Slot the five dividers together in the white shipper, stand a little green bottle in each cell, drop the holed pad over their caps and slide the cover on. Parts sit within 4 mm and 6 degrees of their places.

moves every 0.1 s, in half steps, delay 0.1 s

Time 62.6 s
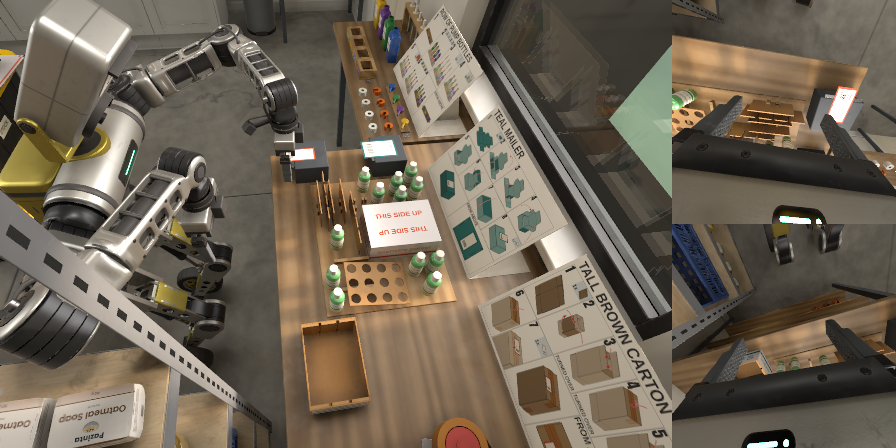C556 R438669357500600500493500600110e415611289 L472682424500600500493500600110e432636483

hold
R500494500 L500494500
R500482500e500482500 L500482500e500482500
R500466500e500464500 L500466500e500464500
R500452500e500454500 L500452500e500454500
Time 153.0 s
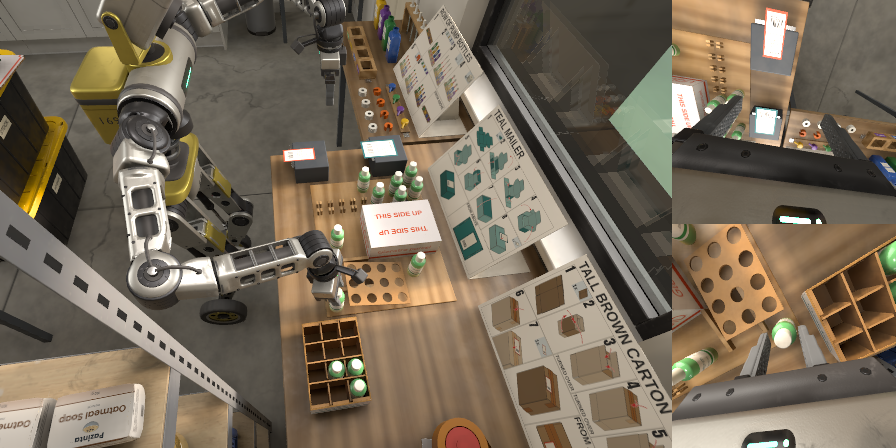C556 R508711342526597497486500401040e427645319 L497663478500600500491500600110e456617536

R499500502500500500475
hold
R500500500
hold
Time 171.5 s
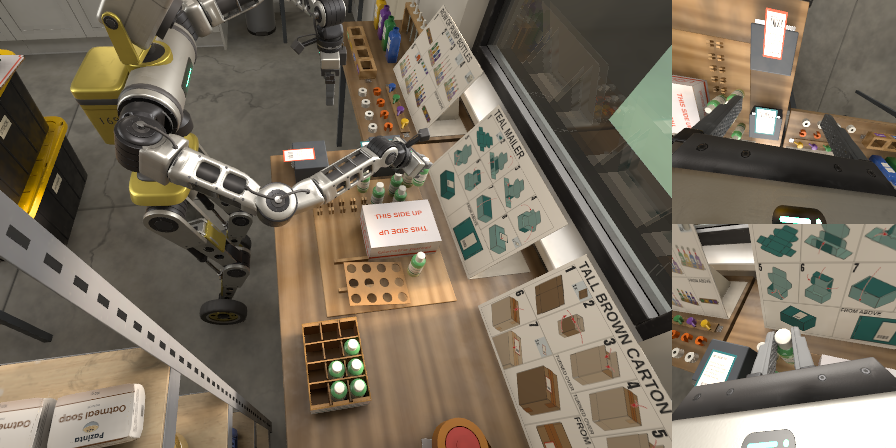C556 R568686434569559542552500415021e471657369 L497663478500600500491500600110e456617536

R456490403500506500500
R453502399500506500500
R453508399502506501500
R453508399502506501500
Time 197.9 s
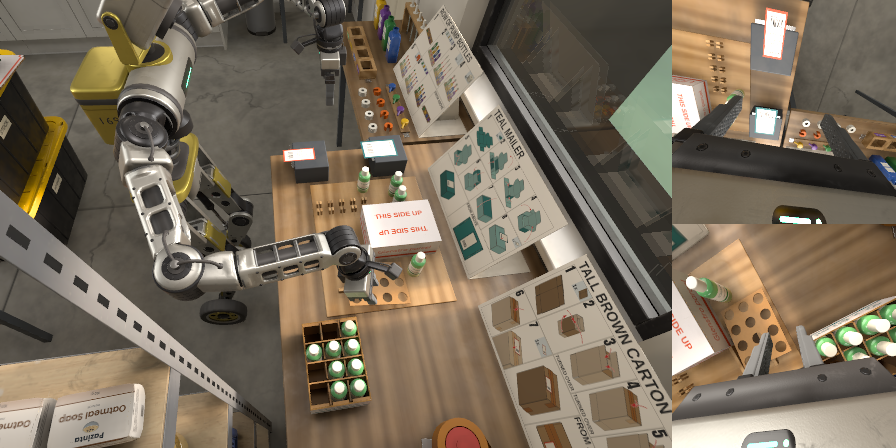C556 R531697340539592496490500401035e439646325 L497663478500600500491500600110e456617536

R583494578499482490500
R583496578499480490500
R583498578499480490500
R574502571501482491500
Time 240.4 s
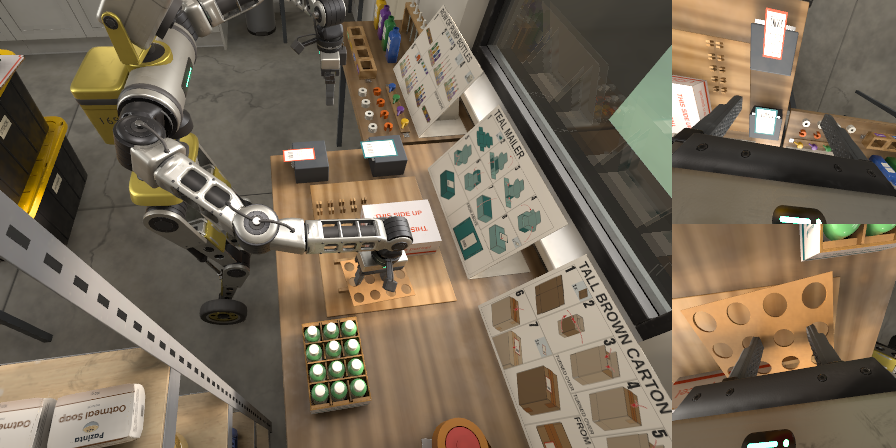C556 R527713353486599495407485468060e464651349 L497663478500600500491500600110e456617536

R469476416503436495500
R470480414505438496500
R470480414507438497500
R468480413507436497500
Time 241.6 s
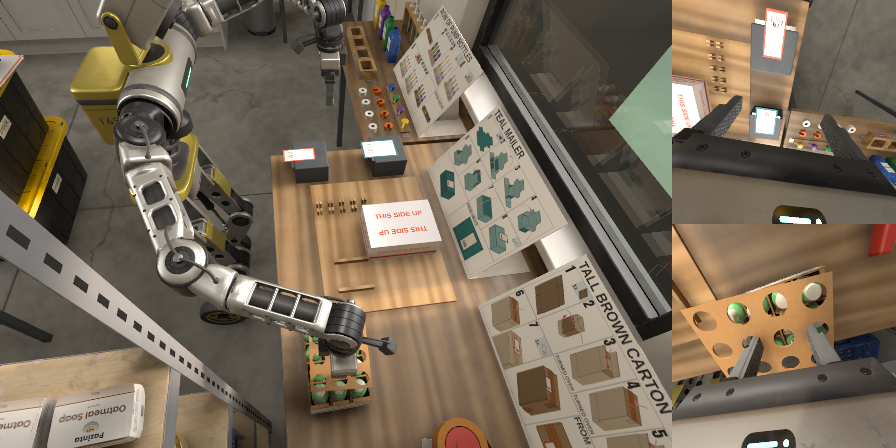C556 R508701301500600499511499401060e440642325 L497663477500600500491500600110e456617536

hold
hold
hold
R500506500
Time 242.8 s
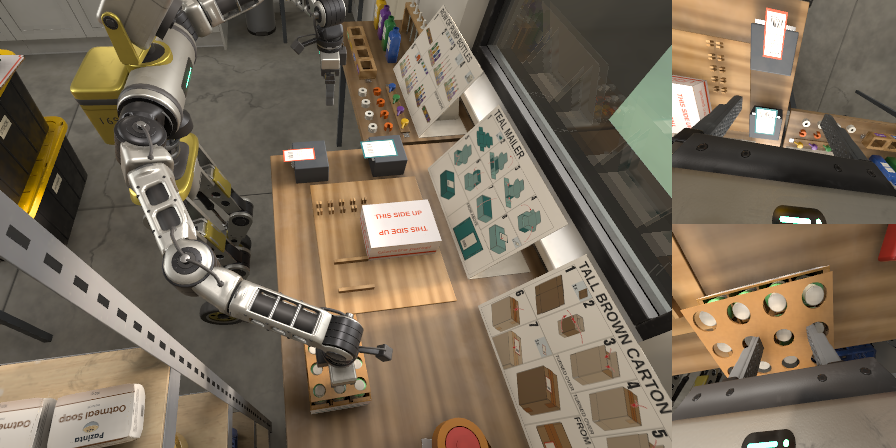C556 R507707299500600500517500402060e441645326 L497663478500600500491500600110e456617536

hold
R500502500500500500518 L502504504501486503496
R500498500 L504508509500472504489
R500480500 L503512514498456508500
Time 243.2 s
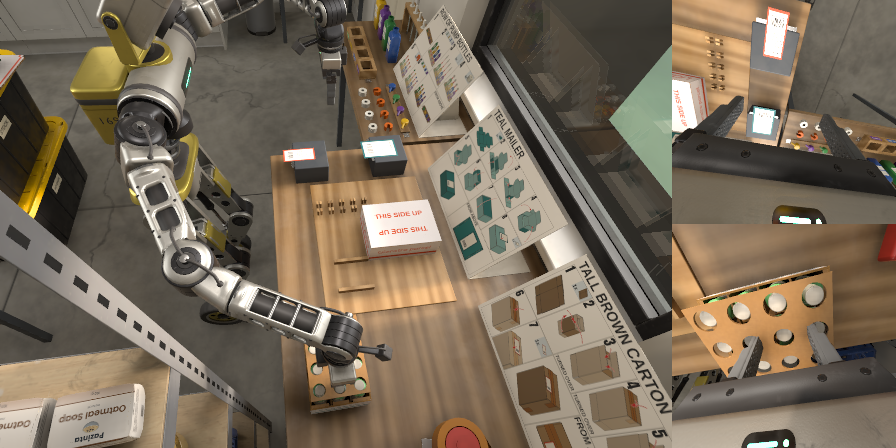C556 R507707299500600500517500401076e441645325 L497663478499600500484500599099e456617536

R501460505500500500495 L507516516497444510493
R507444535501496494500 L507516519496438511500
R514444567503494490495 L507516519496438511493
R518462590504492489500 L509516517494438510500
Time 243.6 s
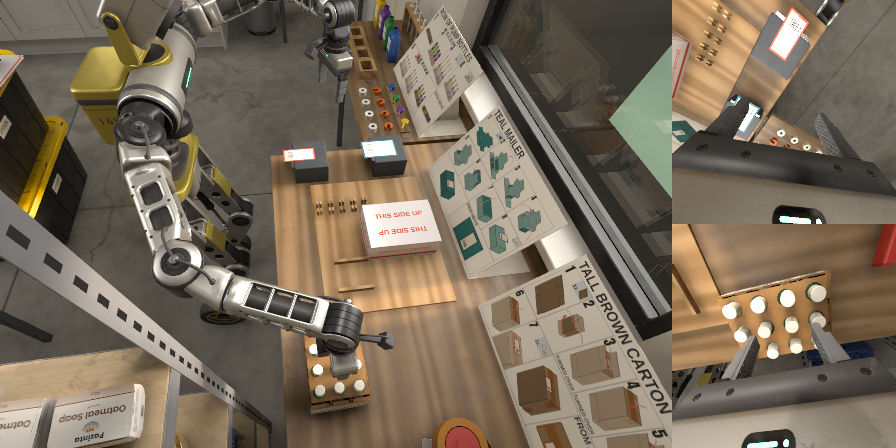C556 R508698304503600501519500402068e438642324 L499667482492600495445499583085e456619538

R521482604504492489494 L509518517493438508492
R523494609504492489500 L509518517491438506500e487506522
R524494611504492489495 L510516515491438506493
R523496609506492490500 L510514515490438505500
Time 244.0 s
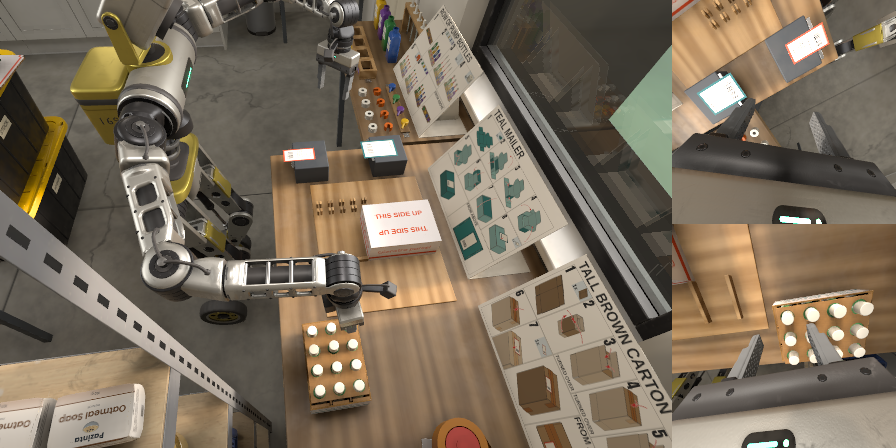C556 R513694327511599503525501403057e435641322 L501671485490598485413499549070e454621542

R523496609506492490495 L511518516488438504493
R523496609504490489500e525500513 L513516517489438503500
R524496611504490489494e527506517 L513516517489438503493
R523496609506492490500e534508521 L513516517488438500500
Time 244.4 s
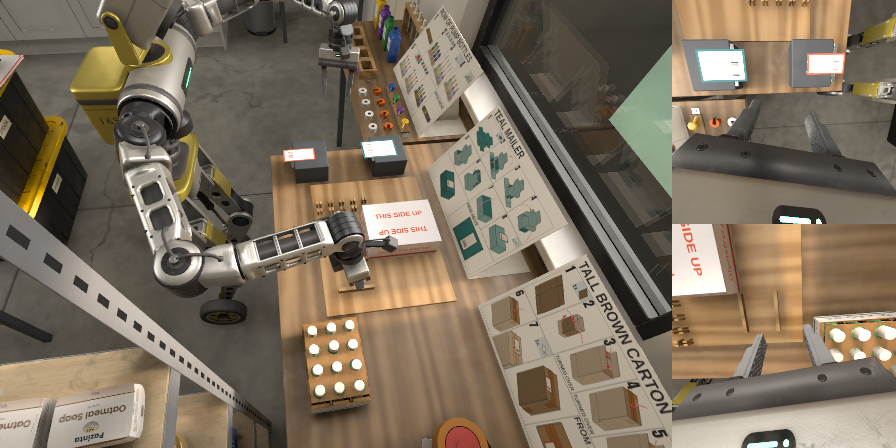C556 R518693351519598508532501405046e438642324 L503674489497596474400498503056e450624548

R523498609506492490495e538510526 L513516517487438499492
R523494609507492488500e539512528 L516516517488438497500
R522496611506492490495 L515516518490436497493
R523496609506492490500 L515516518489436496500
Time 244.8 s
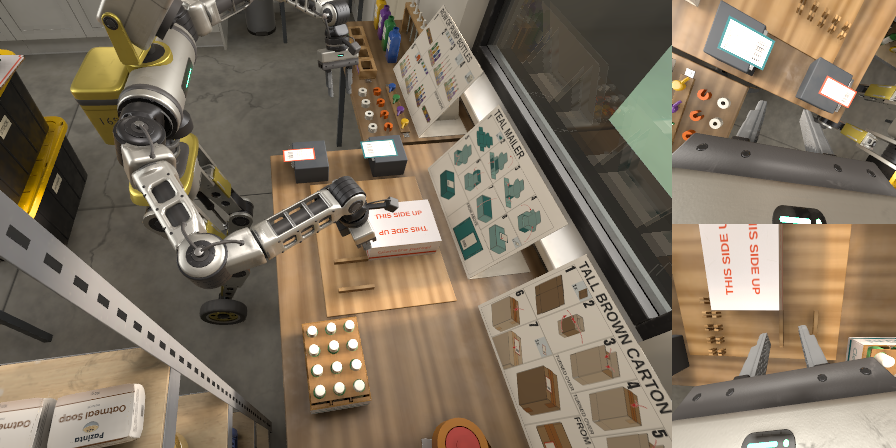C556 R523692375526596513537503407036e446645329 L506678493512594467410497457041e444626554

R523494609507492488494 L516514519490438494493
R520494610506492490500 L517516522491438492500e478498517
R522496611506492490495 L517516522491438492493e479496515
R523496609506492490500 L516516524492438490500
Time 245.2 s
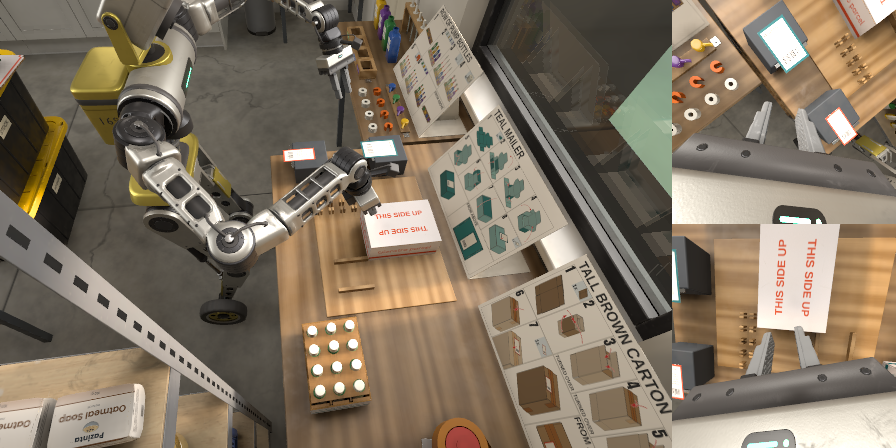C556 R528691400532593519543504410025e456648339 L510681497532590471439496421027e438627559

R521496608506492490495 L513516524494436491492
R523494609509492489500 L513516524495436490500
R522496611509490489494 L513516524496438488493
R523496609506490490500 L512518526497438489500
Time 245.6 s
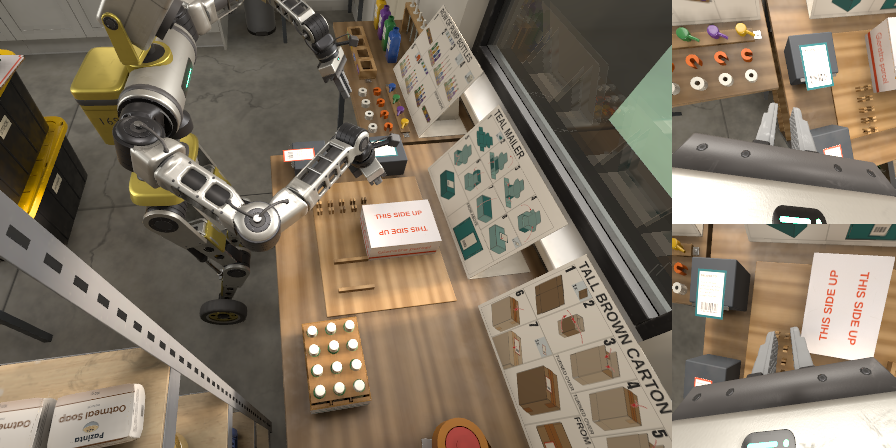C556 R533690424538589527549505413014e466650352 L513685503549586486482495402012e436628561

R521494608506492490496 L512520526497436489495
R520494610509492489500 L511520525500436488500e530510478
R520496610508492491497 L507518523502438489495e535508472
R521498608508492491500 L506516518502448489500e533510473
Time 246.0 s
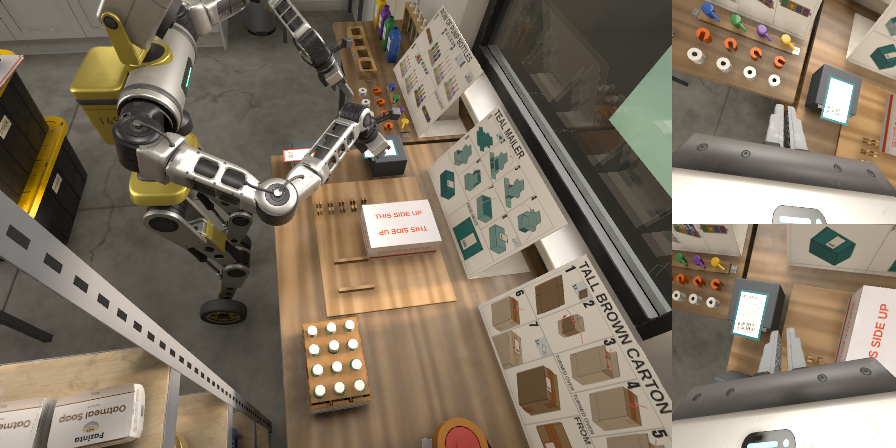C556 R538689448542584534555506417003e473651368 L515689508557582511528494404000e439630558

R522500607508492491495 L503514514502460492500e524510479
R517508588508494491500 L500510507500476496500e515508486
R513512564507496492500 L501504503501488498500e511504490
R507512535 L500500500
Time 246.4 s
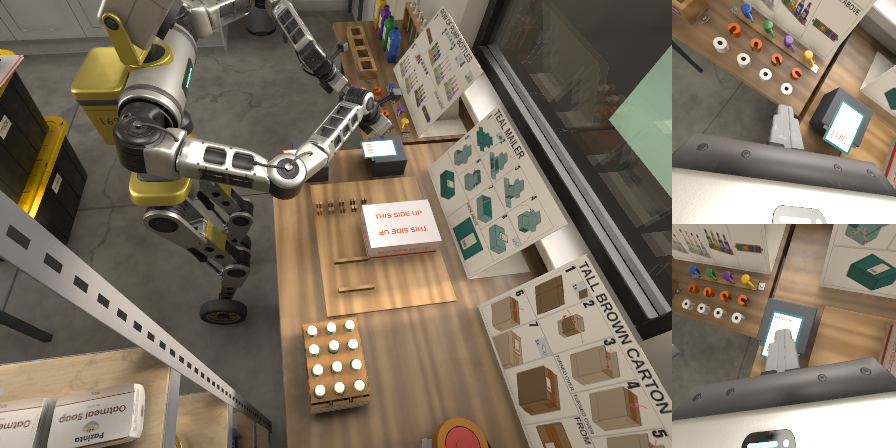C556 R542690469545579541560507420000e475652387 L516692511556579527551493414000e445632554

R502510513501498498500
R500506500
hold
hold
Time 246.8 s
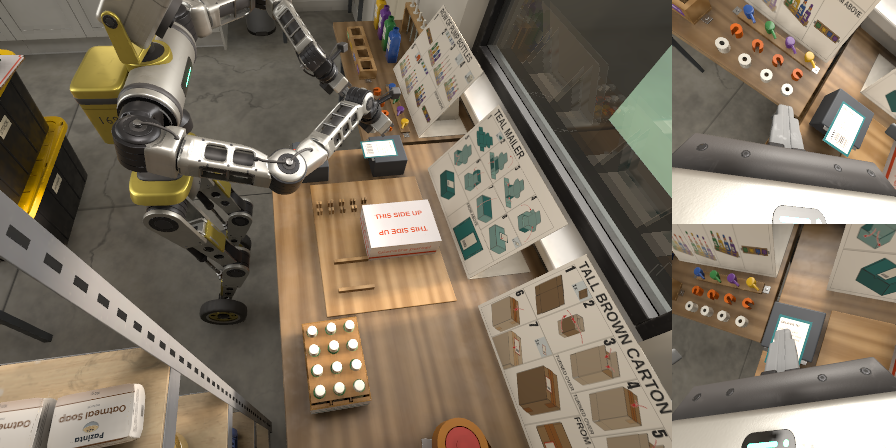C556 R542692472546579542561507421000e475653391 L516692511556578528552493415000e445632553

hold
B499500498
B495500490
R500500500 B489500479
L499498497 B483500468
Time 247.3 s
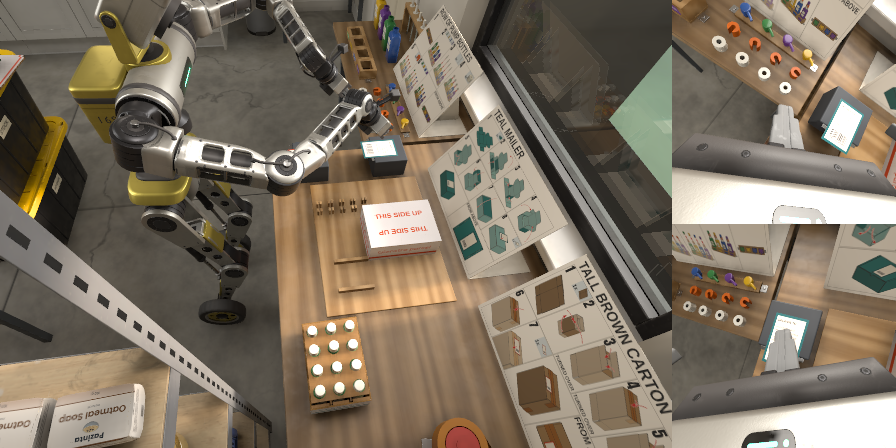C556 R542692469546579541559507420000e474653389 L516692508556579526550493414000e446632552

R499498497 B478501458
B473502448
B469502440
R498498499 L499500497 B466502434
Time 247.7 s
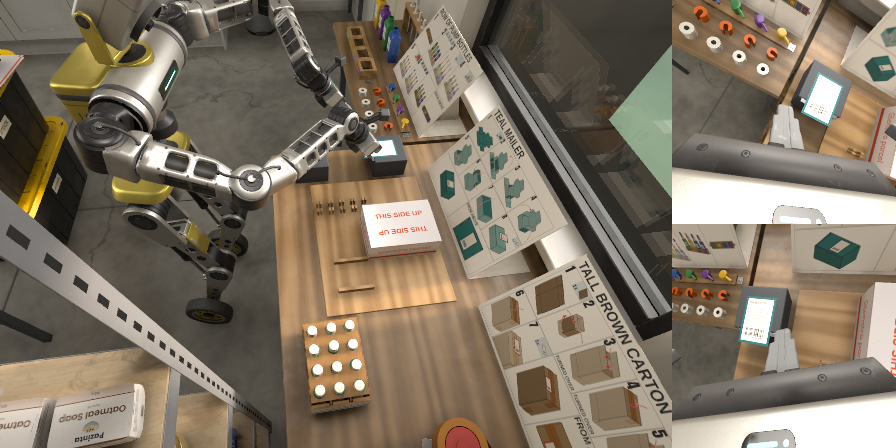C556 R534692447552579534547507412000e457653379 L513692489559578519538493408000e450632544

B464502429
B462502425
R498500499 B461503422
R498500499 B460503422
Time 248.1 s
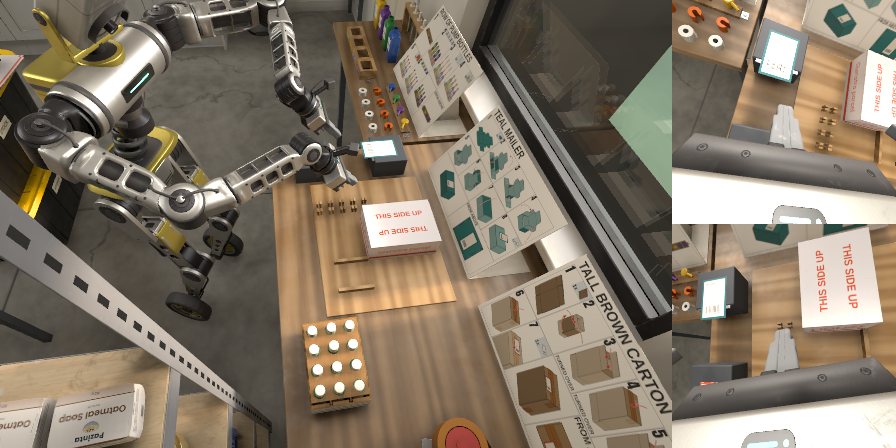C556 R514692414558578522527507404000e426653365 L504692459562578505517493402000e454632527

B461503423
B462503426
B464503430
B467502436
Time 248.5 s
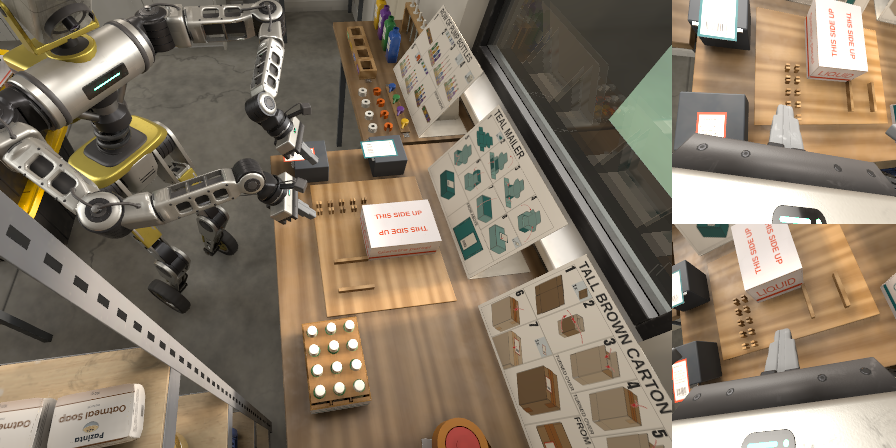C556 R487692386562578508504507400000e389653358 L488692432561578491493494400000e455632510

R502500501 B472501443
L502500501 B476501452
B480501461
R502500504 B485501471
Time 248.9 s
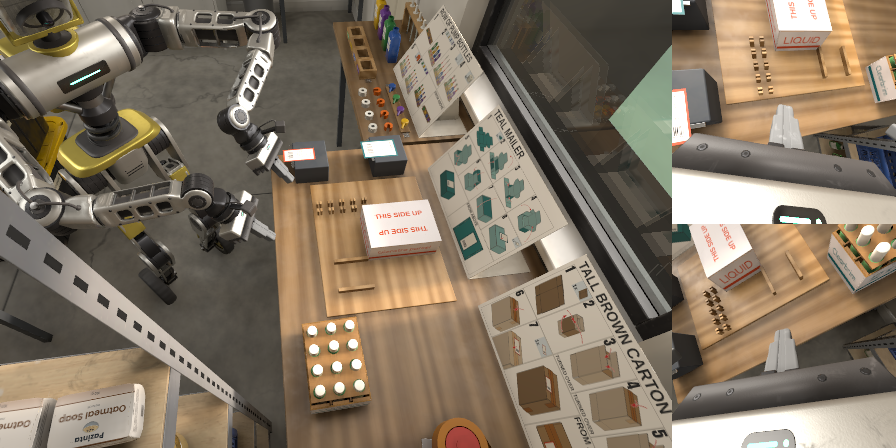C556 R464692370562578498488507401000e361653359 L472692416559578481477494403000e452632497

B491500482
L502502501
R503502499 B506500503
B517500512
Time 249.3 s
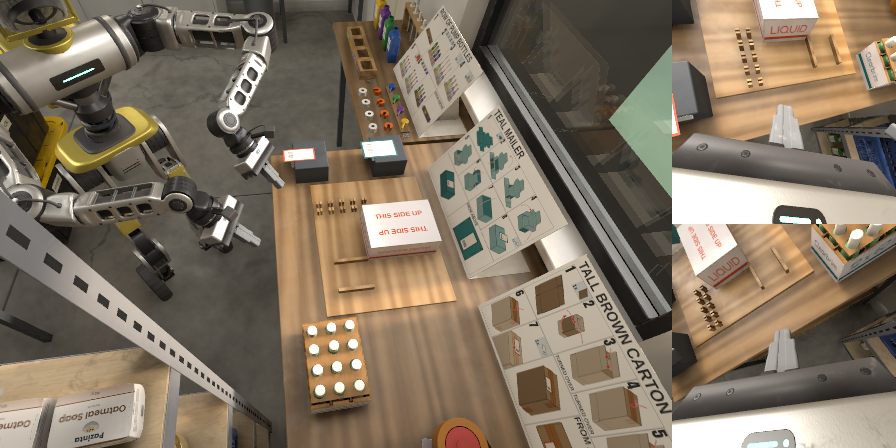C556 R458692366562578495483507402000e352653360 L468692412558578478473493404000e451632492

L504502500 B529500519
B539501526
R502502501 L502502501 B548502532
B555502538
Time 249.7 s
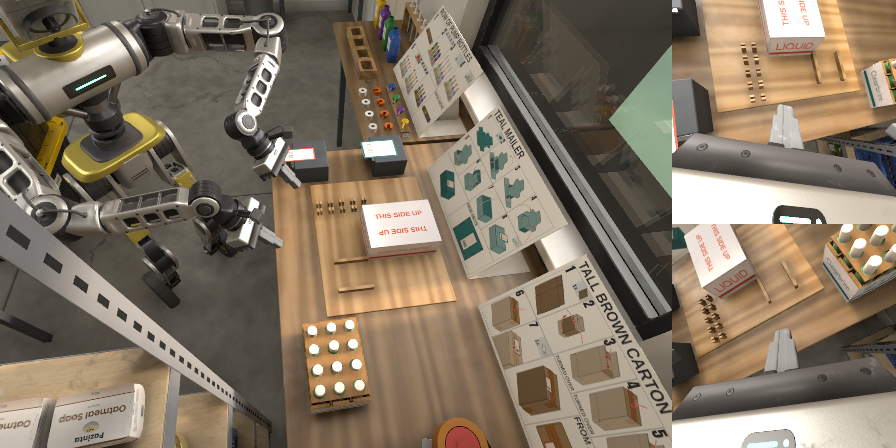C556 R474692366562578499490507401000e366653354 L481691412559578482479493402000e458632492

R503502502 B561502541
B564502543
B565503544
B564503543
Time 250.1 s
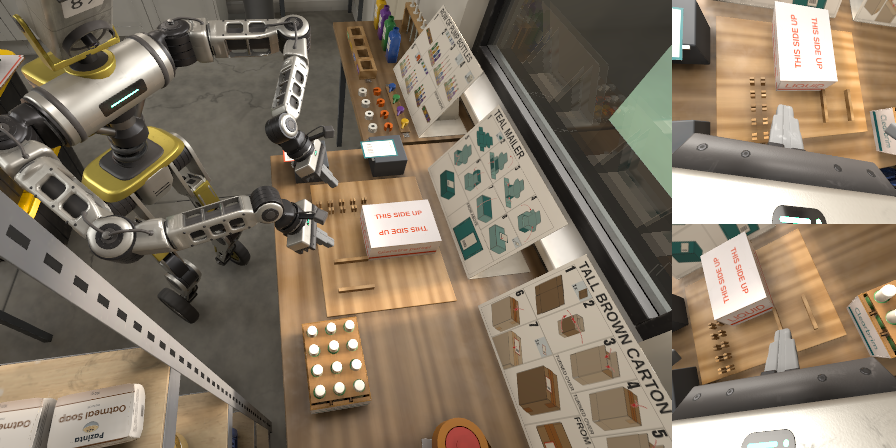C556 R507692368562579507502507400000e400653344 L508692415561578490492493401000e474632491

B560502541
B554502537
B546502532
B537501525
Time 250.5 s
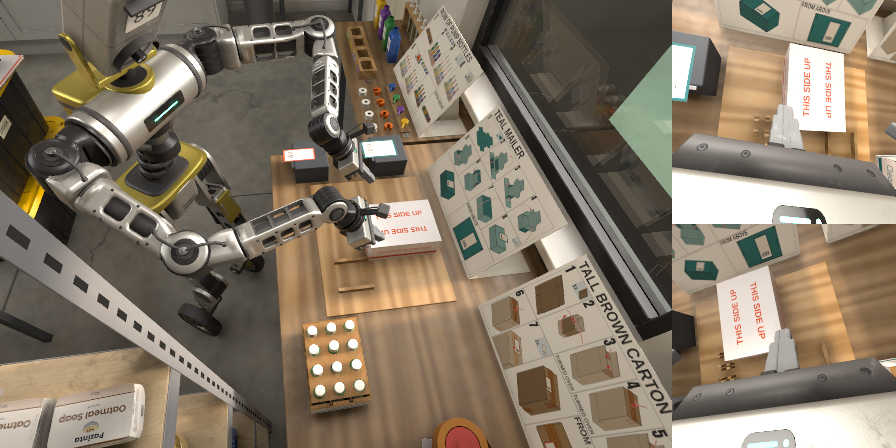C556 R537692374560579514514507401000e435653337 L532692421562578497504493400000e490632493

R497498501 B527500518
R497498498 L498498499 B515500511
L498498499
hold
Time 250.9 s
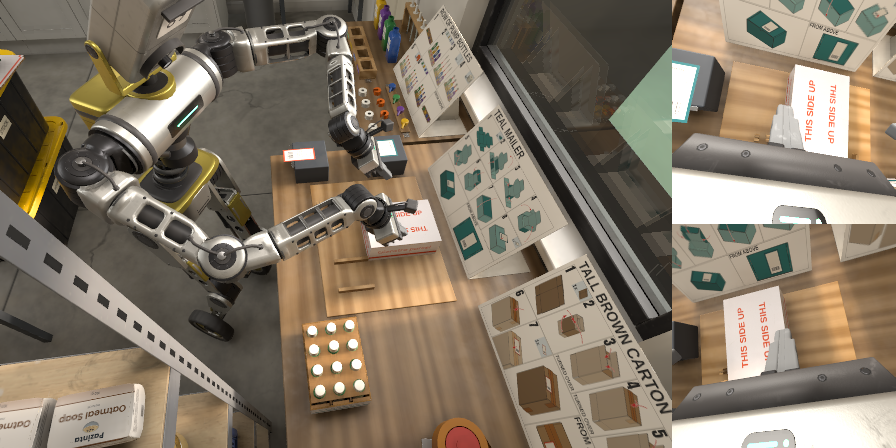C556 R549692378559579517519507402000e452653335 L542692424562579500509493401000e497632494

hold
hold
hold
hold
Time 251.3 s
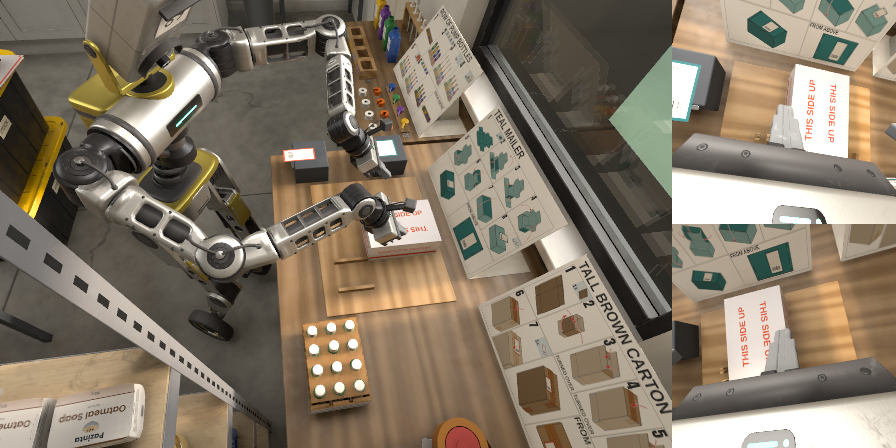C556 R548692378560579517519507402000e451653335 L541692424562578500508493401000e497633494

R524528496500498500500 L522530495500498500500
R547556491 L543558491
R544560494500498500500 L540560492500498500500
R525542497 L524540496
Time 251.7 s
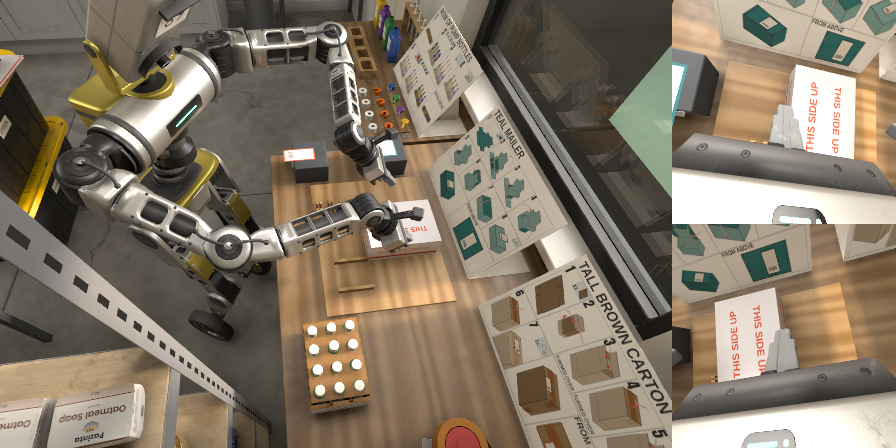C556 R554700377559579518520507402000e453654341 L547700423562579501510494401000e498636491

R508522498 L508522498
R503510499 L503510499
L500504500
hold
